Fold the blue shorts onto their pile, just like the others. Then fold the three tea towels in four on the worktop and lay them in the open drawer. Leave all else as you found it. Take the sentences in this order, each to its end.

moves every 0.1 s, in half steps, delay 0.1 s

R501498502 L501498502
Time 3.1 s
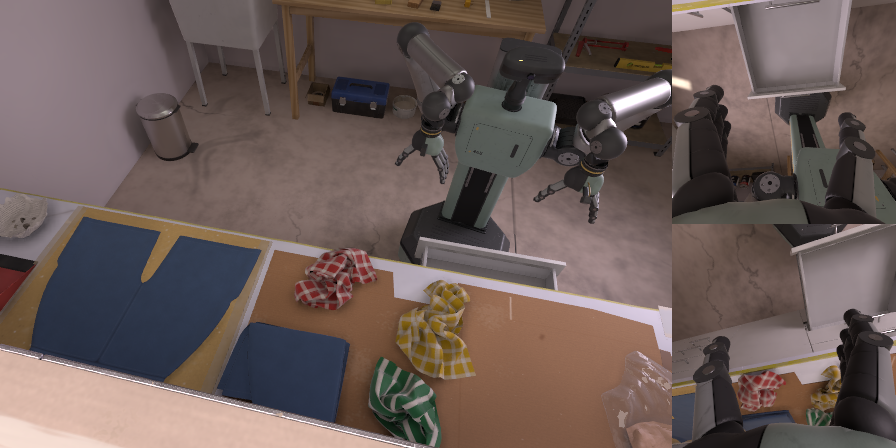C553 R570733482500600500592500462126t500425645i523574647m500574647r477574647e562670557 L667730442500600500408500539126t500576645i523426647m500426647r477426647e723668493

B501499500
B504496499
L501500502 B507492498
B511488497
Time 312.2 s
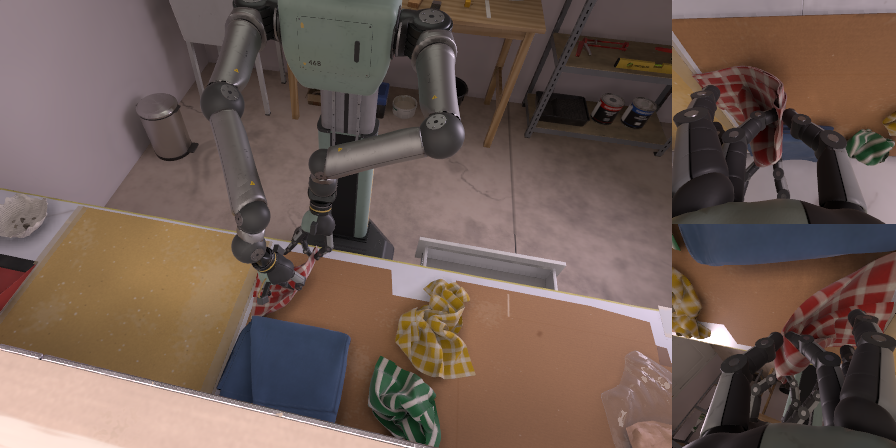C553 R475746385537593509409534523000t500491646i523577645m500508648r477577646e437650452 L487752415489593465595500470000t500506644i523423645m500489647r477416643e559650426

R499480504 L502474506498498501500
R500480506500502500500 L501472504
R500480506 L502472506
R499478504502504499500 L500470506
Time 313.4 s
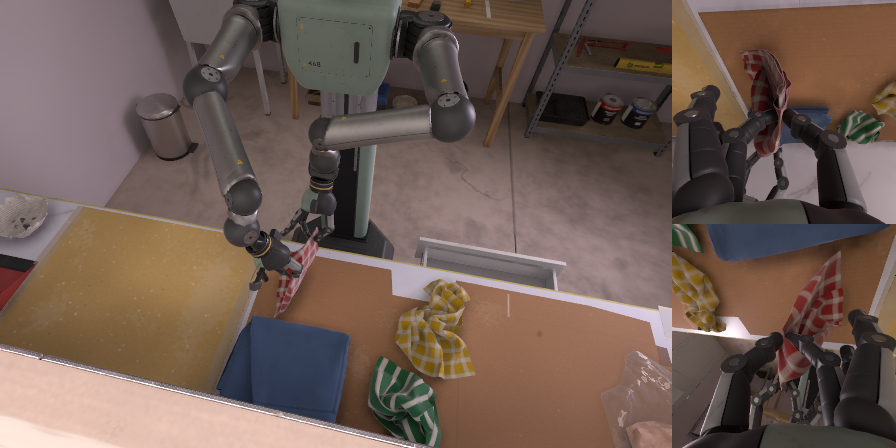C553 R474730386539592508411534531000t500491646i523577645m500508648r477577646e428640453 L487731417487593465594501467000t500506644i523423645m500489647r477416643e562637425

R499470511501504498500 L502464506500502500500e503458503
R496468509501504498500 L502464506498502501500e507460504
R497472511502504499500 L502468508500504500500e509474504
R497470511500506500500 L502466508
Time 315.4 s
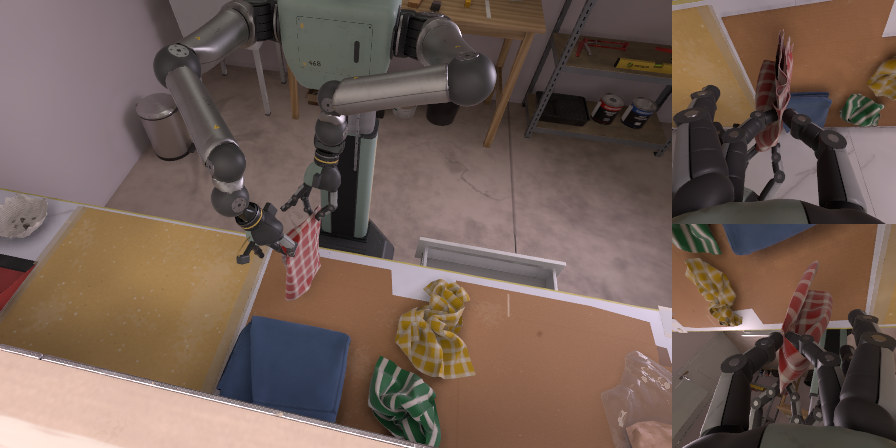C553 R473714391542591505417536542000t500491646i523577645m500508648r477577646e415631458 L489713420483592466592502460000t500506644i523423645m500489647r477416643e567618429

hold
R499498504
hold
hold
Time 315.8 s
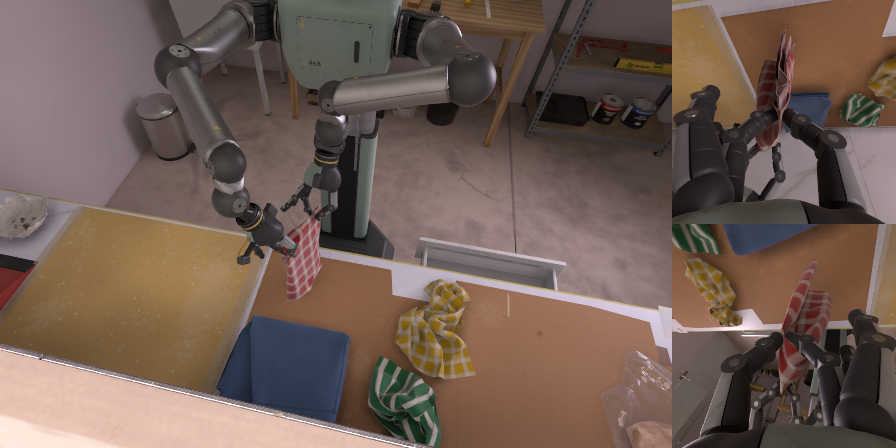C553 R473715391542591505417536542000t500491646i523577645m500508648r477577646e415632457 L489713420483592466592502460000t500506644i523423645m500489647r477416643e567618429

hold
hold
R500496506499504498500 L502494506498504501500
R499492511501510498500 L502490508498508501500
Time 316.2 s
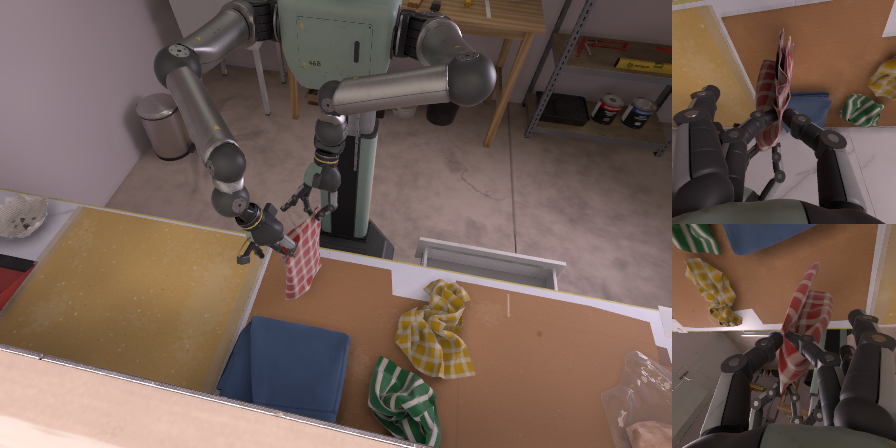C553 R473715391542591505417536542000t500491646i523577645m500508648r477577646e415632457 L489713420483592466592502460000t500506644i523423645m500489647r477416643e567618429

R496492514503512497500 L505490509498510501500
R496494516503514497500 L505492511498512499500
R497494518503516495500 L508492512498516499500
R497494518503516495500e472518512 L507490510498516499500
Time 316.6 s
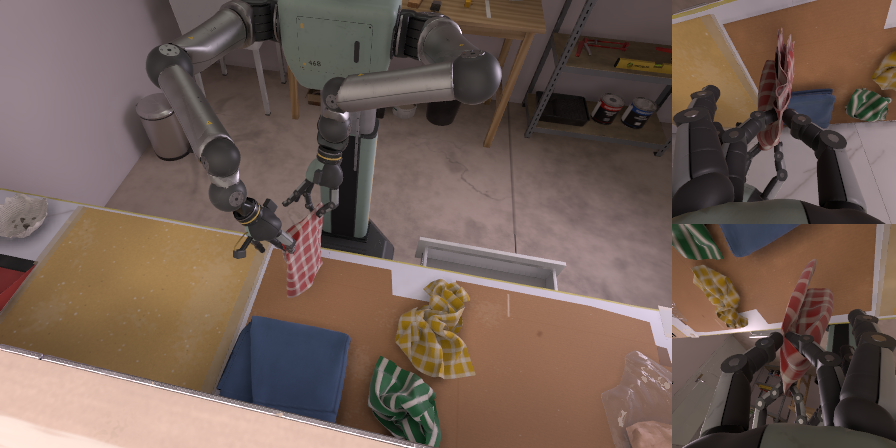C553 R472713394545589503422537551000t500491646i523577645m500508648r477577646e410633460 L490712422480592466588501452000t500506644i523423645m500489647r477416643e569617429

R497496520503514497500e472520510 L507492510498514499500
R496496522503514497500 L510492512499514496500
R498494521503516495500 L510492514499514496500
R498494521503516495500 L508492514498516499500
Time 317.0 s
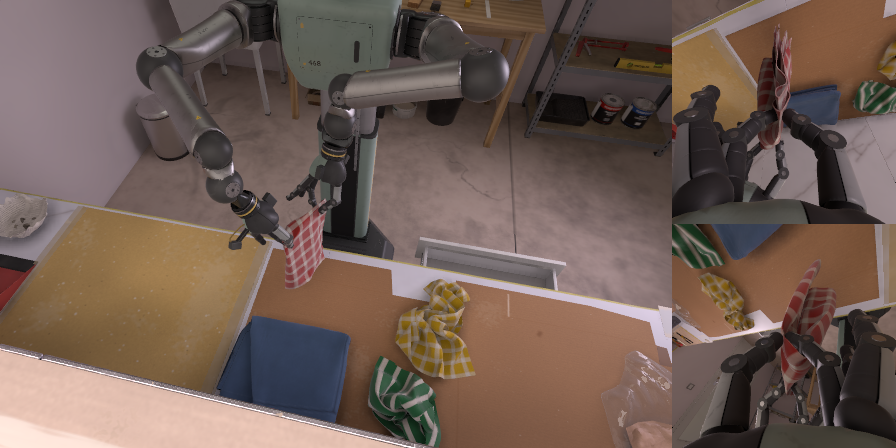C553 R471713397547588499430538560000t500491646i523577645m500508648r477577646e402636463 L492710423478592467582499442000t500506644i523423645m500489647r477416643e573616430

R497494524503514497500 L510494514498516499500
R497494524503514497500 L512494513498514499500
R497496526503516495500 L510494514498514499500
R497496526503516495500 L510494514498514499500
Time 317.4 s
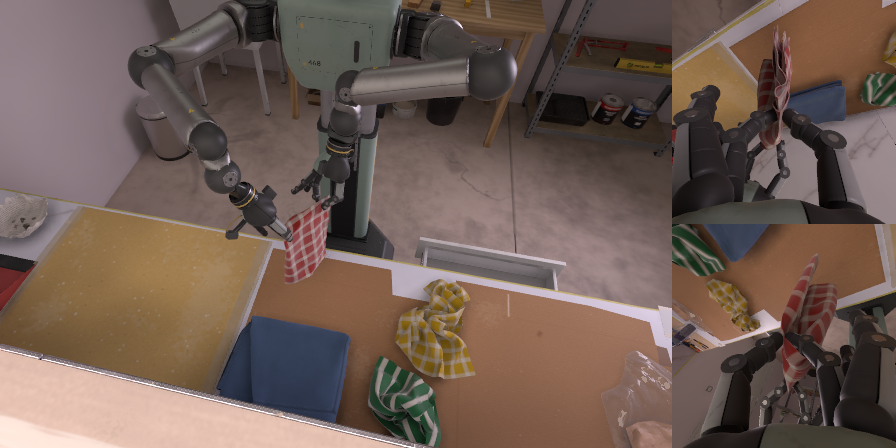C553 R471712402550587496439539569000t500491646i523577645m500508648r477577646e395638468 L494709426476591468575497434000t500506644i523423645m500489647r477416643e576616431

R495496526503514497500 L510494514497516497500
R497496526503514497500 L510494514497516497500
R499496525503516495500 L510496514498514499500
R499496525503516495500 L510496512498514499500
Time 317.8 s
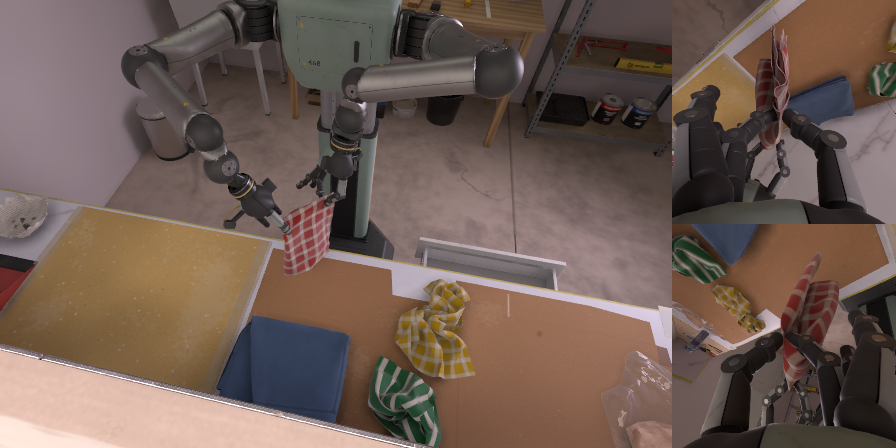C553 R470711407552585492448539576000t500491646i523577645m500508648r477577646e389641473 L496708428474591469566494425000t500506644i523423645m500489647r477416643e580616431

R497496526503514495500 L510496512498514499500
R498498528503514497500 L508496512498514499500
R498498528503516497500 L508498512498516499500e512500505
R499498525503516495500 L507498510498516499500
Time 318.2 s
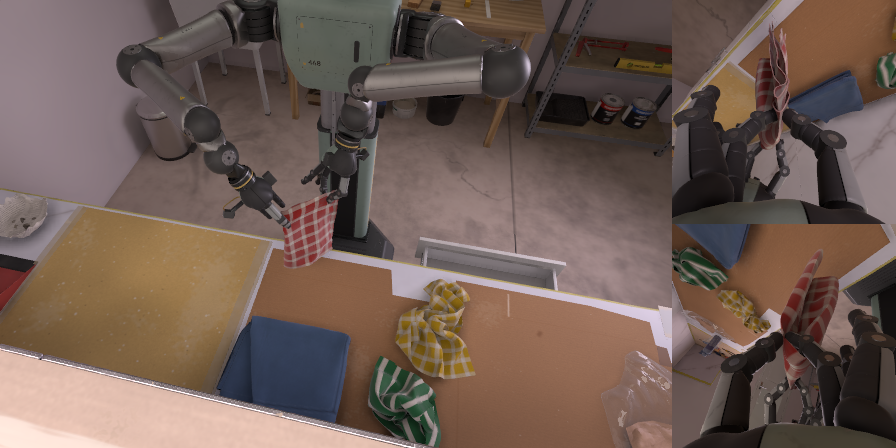C553 R469711413553584487460538584000t500491646i523577645m500508648r477577646e382644479 L498708431471591470556491418000t500506644i523423645m500489647r477416643e584616432

R499498525503514495500 L507498508497514497500
R499498525503516495500 L507498508497514497500
R499498525505516494500 L505498509497516497500
R499500525505516494500 L505498511496516495500
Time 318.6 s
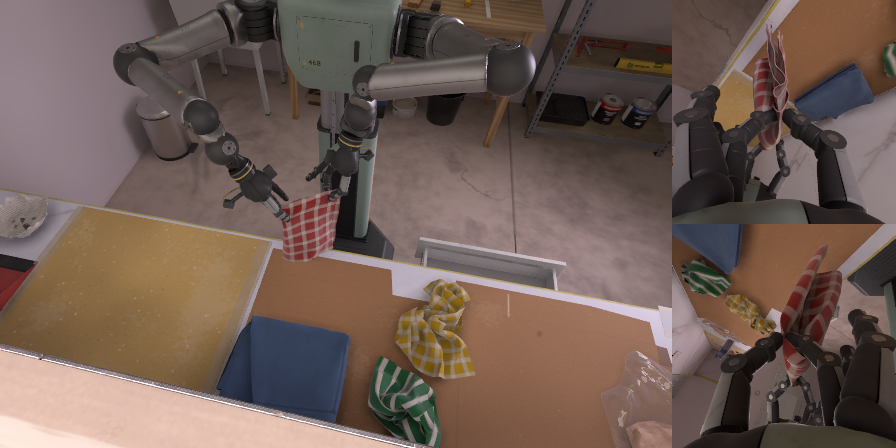C553 R469711417554582483471538588000t500491646i523577645m500508648r477577646e379646483 L499708432470591472548489413000t500506644i523423645m500489647r477416643e586616433

R499500525505516494500 L505498509496516495500
R500498527505516494500 L505498509496516495500
R502498527504516493500 L505498509495516497500
R502498527504516493500 L505498509495516497500
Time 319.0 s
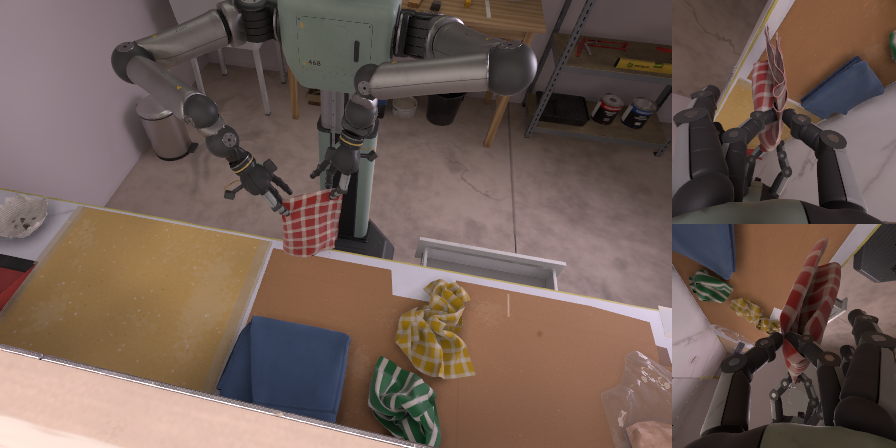C553 R468711422556580479484535592000t500491646i523577645m500508648r477577646e375648489 L499708434470591473536485408000t500506644i523423645m500489647r477416643e586615433

R500500527505516494500 L507500508496516495500
R500500529505516494500 L506500507496516495500
R502498527505516494500 L504500507495514497500
R501498525505516494500 L504498507495514497500
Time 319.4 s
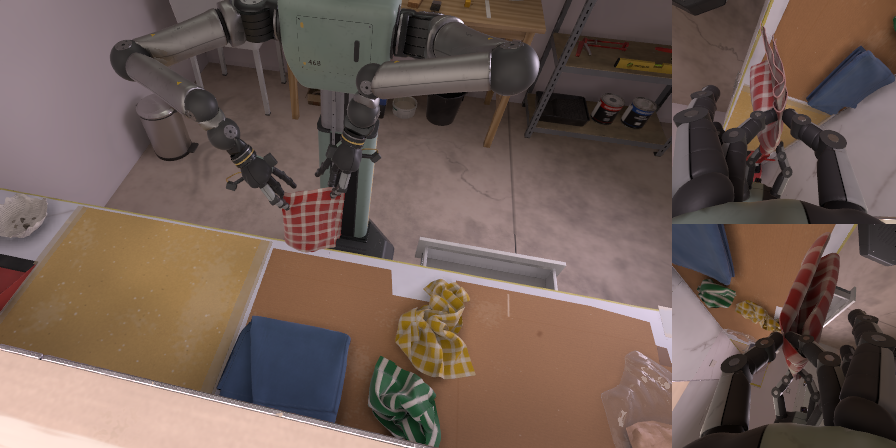C553 R468711428557578474498532595000t500491646i523577645m500508648r477577646e371650496 L500708435469591473524480405000t500506644i523423645m500489647r477416643e588616434

R502500527505514494500 L504498507496514495500
R502500527505514494500 L504500507496514495500e501492502
R501500525505514494500 L502500508497514497500
R502500522503512495500 L502498508495512497500
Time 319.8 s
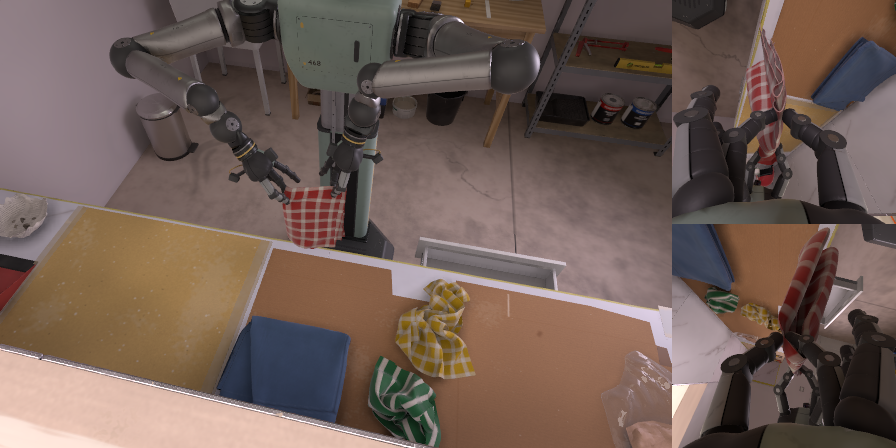C553 R468711434557577471510529595000t500491646i523577645m500508648r477577646e369651501 L501708436470592474512477403000t500506644i523423645m500489647r477416643e588615434

R502500522503512495500 L504498505495512497500
R502500522503512495500 L504500505497512497500
R502500520503512497500 L504500505498510499500
R501500518503510497500 L504500505498510499500
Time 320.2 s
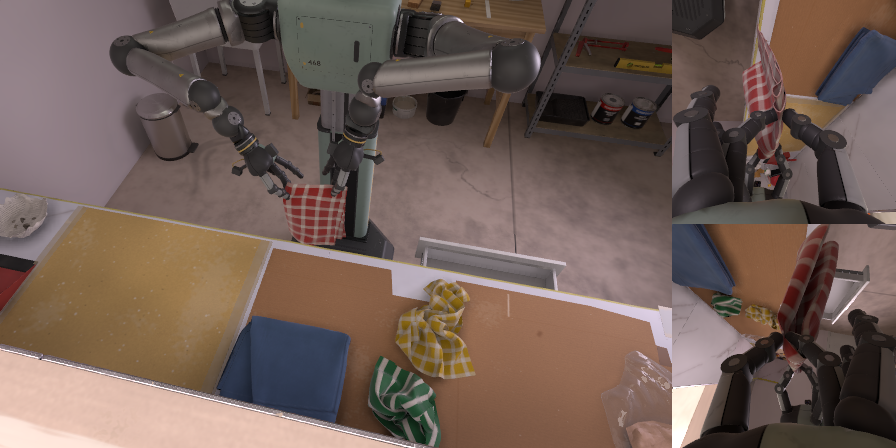C553 R468711437557576467519527595000t500491646i523577645m500508648r477577646e367652504 L501708437469592474505474403000t500506644i523423645m500489647r477416643e588615434

R504500520503510497500 L504500505497510497500
R501500518503510497500 L503500503497508497500
R501500518503508497500 L501500504498508499500
R503498516501508498500 L501500504499508498500
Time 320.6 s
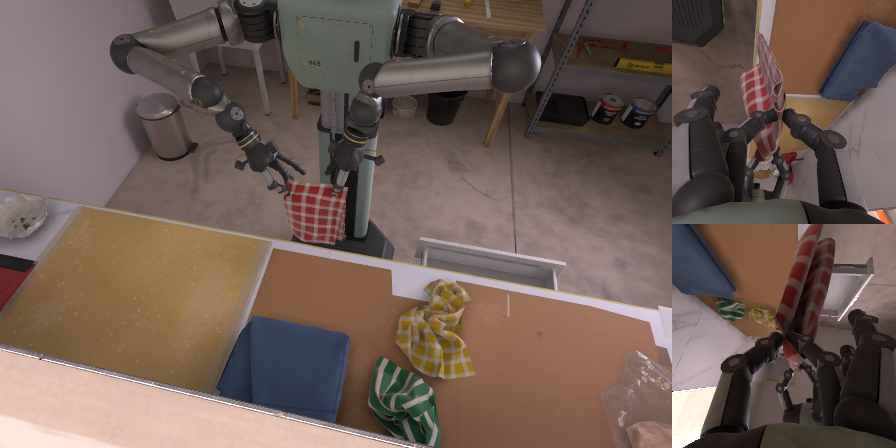C553 R468712441556575465527523594000t500491646i523577645m500508648r477577646e366653507 L501709437469592474498472404000t500506644i523423645m500489647r477416643e588615434

R502498514501508498500 L503498503499508498500
R501500512501506498500 L503498503498506499500
R501500512501506498500 L503500503498506499500
R502500514501506498500 L503500503498506499500
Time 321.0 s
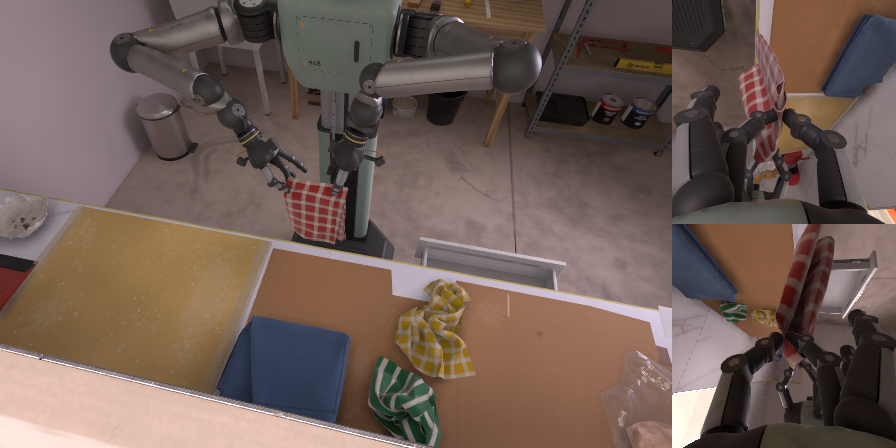C553 R468712444555574463533521592000t500491646i523577645m500508648r477577646e365653510 L501709438469592475491471405000t500506644i523423645m500489647r477416643e589615434

R501500512501504498500 L503500503498504499500
R501500510502504499500 L503500503499504498500
R500498508502504499500 L501498504499504498500
R502498506
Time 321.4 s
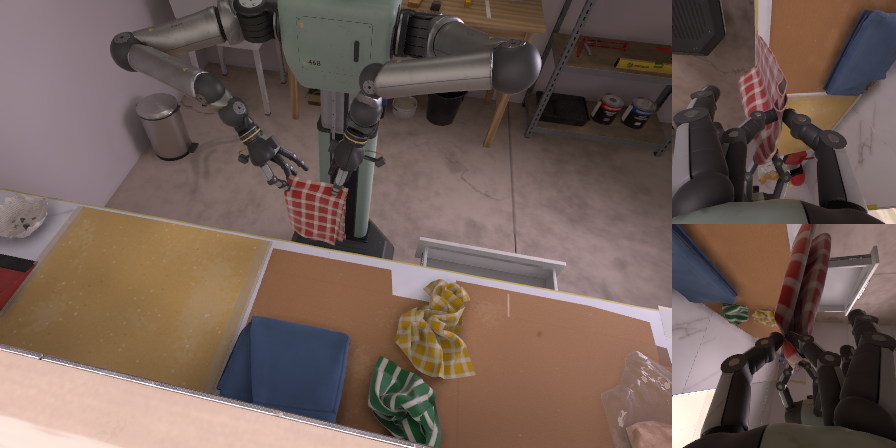C553 R469712446555574462536520591000t500491646i523577645m500508648r477577646e365653511 L501709438469592476488471405000t500506644i523423645m500489647r477416643e589615434

R501500504500502500500
hold
R501498504
hold
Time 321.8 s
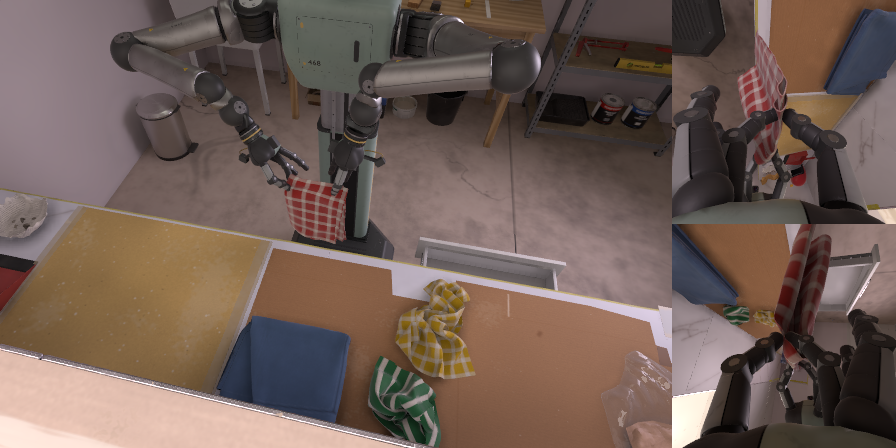C553 R469712446555574462537520591000t500491646i523577645m500508648r477577646e365654511 L501709438469592475488471405000t500506644i523423645m500489647r477416643e588615434

hold
hold
hold
hold
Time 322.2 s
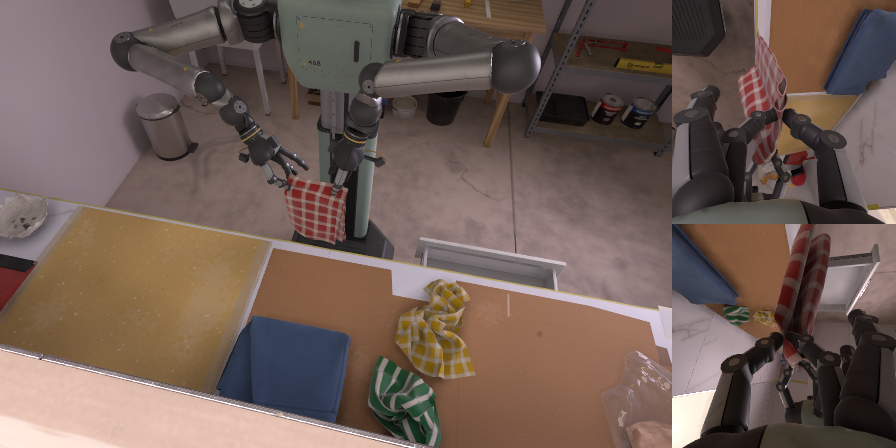C553 R469712446555574462537520591000t500491646i523577645m500508648r477577646e365654511 L501709438469592475488471405000t500506644i523423645m500489647r477416643e588615434

hold
hold
hold
hold
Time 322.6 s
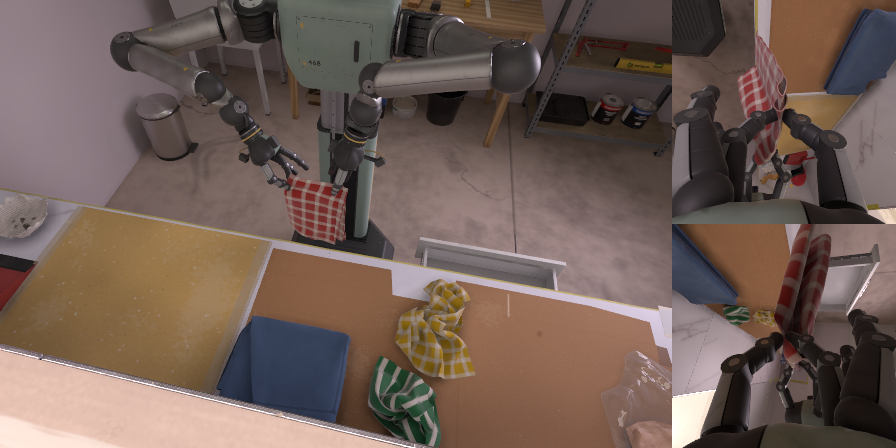C553 R469712446555574462537520591000t500491646i523577645m500508648r477577646e365654511 L501709438469592475488471405000t500506644i523423645m500489647r477416643e588615434

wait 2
R501498502 L503500503
R501498502501498498500 L505500503
R498498501503496497500
R496500501503496497500e499490502 L504498501
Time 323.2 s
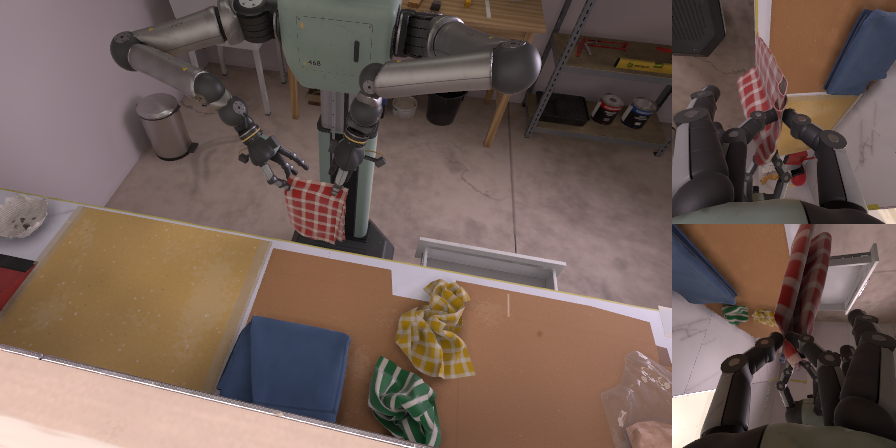C553 R468712446556574463536518592000t500491646i523577645m500508648r477577646e364654512 L502709438469592475488470405000t500506644i523423645m500489647r477416643e589615434

R496500501503498497500e499492502 L504498501
R499498502503498497500
R499500502503496497500 L505498503
R496500501503496497500 L506498500
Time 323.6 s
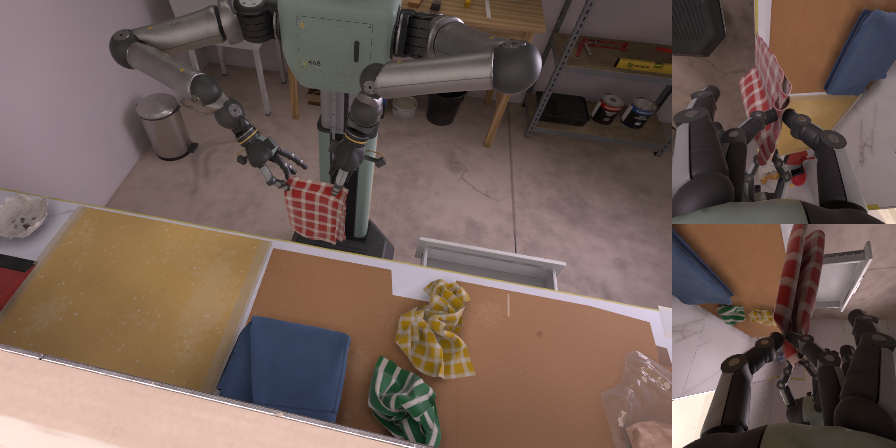C553 R468712446559573466534515593000t500491646i523577645m500508648r477577646e364652512 L502709438469592475488471405000t500506644i523423645m500489647r477416643e589615434

R497500503503496497500 L506498500
R499498502
hold
hold
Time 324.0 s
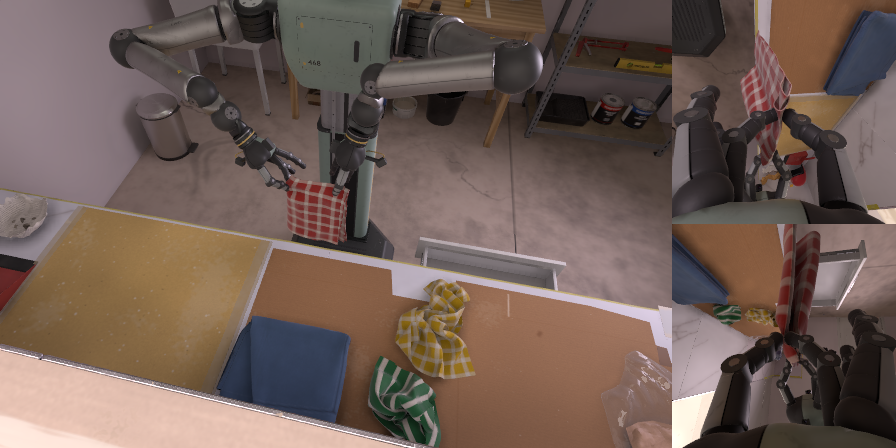C553 R467713446561573469533513594000t500491646i523577645m500508648r477577646e364652513 L502709438469592475488471405000t500506644i523423645m500489647r477416643e590616434

hold
hold
hold
hold
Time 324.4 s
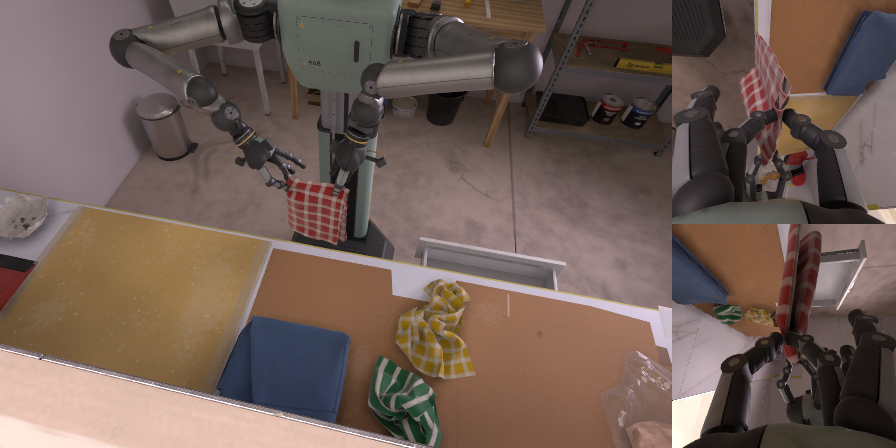C553 R467713446561573469533513594000t500491646i523577645m500508648r477577646e364652513 L502709438469592475488471405000t500506644i523423645m500489647r477416643e590616434

hold
hold
hold
hold
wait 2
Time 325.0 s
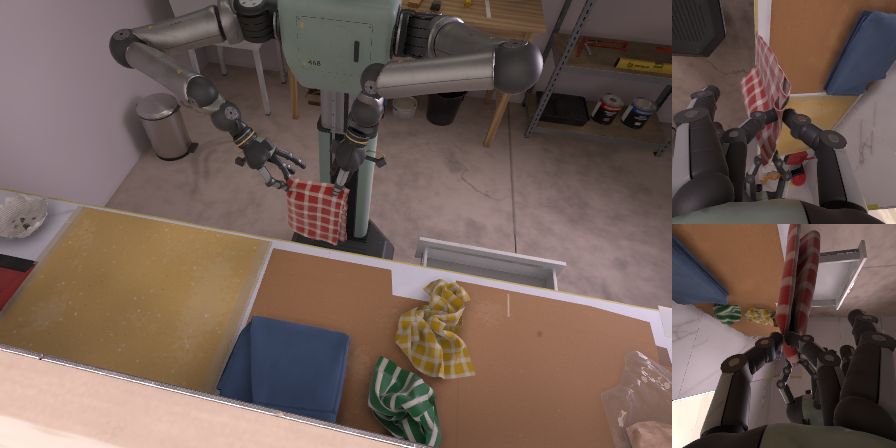C553 R467713446561573469533513594000t500491646i523577645m500508648r477577646e364652513 L502709438469592475488471405000t500506644i523423645m500489647r477416643e590615434

B500503500
B499509500
B499516499
B499523499
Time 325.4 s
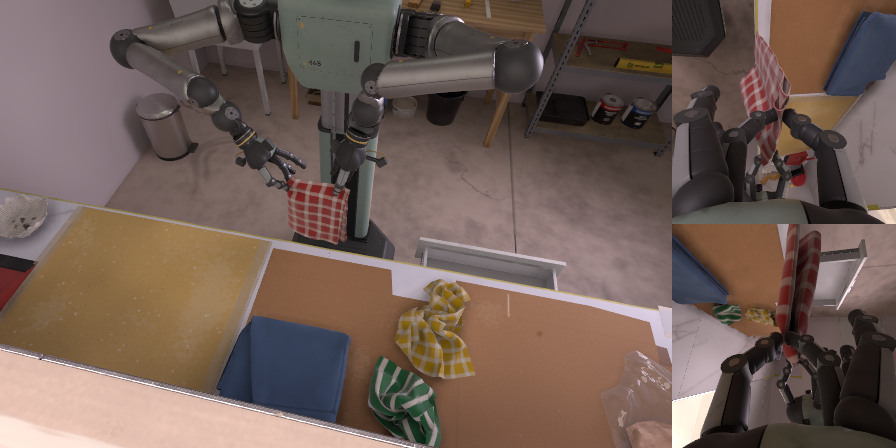C553 R468713445561573469533513594000t500491646i523577645m500508648r477577646e366652513 L503709438470592475488471405000t500506644i523423645m500489647r477416643e591615434

B500529500
B499535500
B499540500
B499545499
